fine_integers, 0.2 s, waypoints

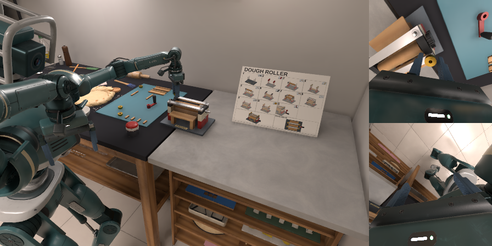R 199 -120 1133, 0 -1 -100, -84 -54 1, 110. L 491 490 1042, 1 0 -100, -32 95 0, 36. Base. Camera 510 -673 1573, 2 85 -52, 100 -2 0
19928,-12040,113313,27484,-15096,2,11000,49138,48983,104154,-5072,30945,62,3603,0,0,0

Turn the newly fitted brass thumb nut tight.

19933,-12041,113303,27484,-15095,2,11000,49158,48984,104154,-12032,28966,93,3603,3,-6,2
